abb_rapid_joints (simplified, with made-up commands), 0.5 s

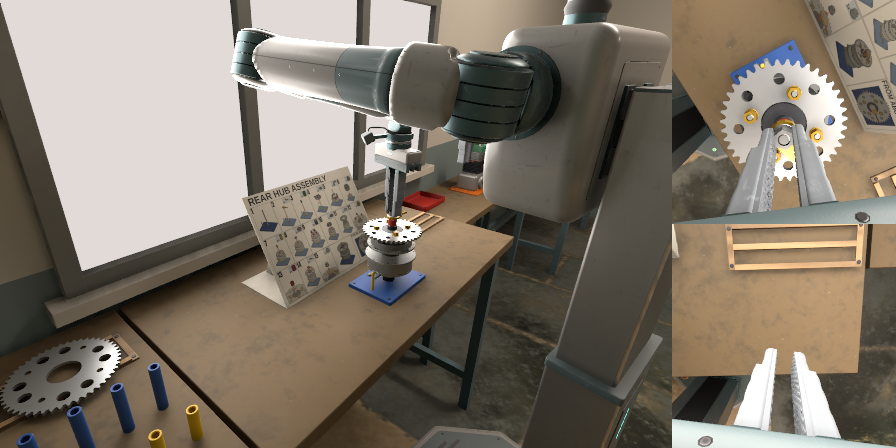R joints 101 66 -99 134 -86 87 -112, 434 -319 295, 0 1 -100, 0 -100 -1, 16. L joints 98 21 -109 134 84 -74 -166, 390 53 222, 0 0 -100, 99 -16 0, 18. Torso joints 869. Base. Camera -228 752 579, 71 -58 -40, -63 -78 1
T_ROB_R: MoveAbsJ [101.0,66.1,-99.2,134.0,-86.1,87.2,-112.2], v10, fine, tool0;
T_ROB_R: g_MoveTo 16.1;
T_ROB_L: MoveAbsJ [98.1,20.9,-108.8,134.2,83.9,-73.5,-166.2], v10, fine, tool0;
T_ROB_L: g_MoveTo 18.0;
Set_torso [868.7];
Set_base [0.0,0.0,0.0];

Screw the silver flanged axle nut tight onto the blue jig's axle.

T_ROB_R: MoveAbsJ [101.1,66.0,-99.1,134.0,-86.0,87.2,-112.2], v10, fine, tool0;
T_ROB_L: MoveAbsJ [97.8,21.0,-108.5,134.4,83.5,-73.9,-149.5], v10, fine, tool0;
T_ROB_L: g_MoveTo 28.0;
